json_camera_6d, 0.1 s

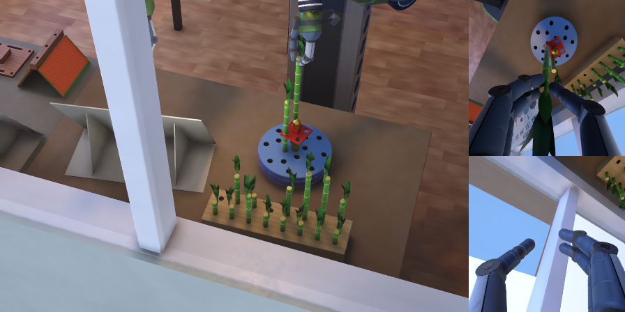R -240 -231 1587, -13 98 18, 94 7 35, 34, tips 0 -26 146, 12 25 147, -12 25 147. L 170 -253 1807, -12 67 73, 29 73 -62, 5, tips 0 11 145, 12 -12 147, -12 -12 147. Base. Camera 1602, -2 -65 -76
{"right": {"position": [-0.240, -0.231, 1.587], "rotation": [-0.325, -0.211, 0.922, 0.936, 0.066, 0.345], "gripper": 0.034, "thumb": [0.000, -0.026, 0.146], "index": [0.012, 0.025, 0.147], "middle": [-0.012, 0.025, 0.147]}, "left": {"position": [0.170, -0.253, 1.807], "rotation": [0.950, -0.132, 0.283, 0.287, 0.730, -0.621], "gripper": 0.005, "thumb": [0.000, 0.011, 0.145], "index": [0.012, -0.012, 0.147], "middle": [-0.012, -0.012, 0.147]}, "base": [0.000, 0.000, 0.000]}

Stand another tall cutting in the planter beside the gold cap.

{"right": {"position": [-0.240, -0.231, 1.587], "rotation": [-0.325, -0.211, 0.922, 0.936, 0.066, 0.345], "gripper": 0.034, "thumb": [0.000, -0.026, 0.146], "index": [0.012, 0.025, 0.147], "middle": [-0.012, 0.025, 0.147]}, "left": {"position": [0.170, -0.248, 1.812], "rotation": [0.950, -0.132, 0.283, 0.287, 0.730, -0.621], "gripper": 0.003, "thumb": [0.000, 0.010, 0.145], "index": [0.012, -0.010, 0.146], "middle": [-0.012, -0.010, 0.146]}, "base": [0.000, 0.000, 0.000]}
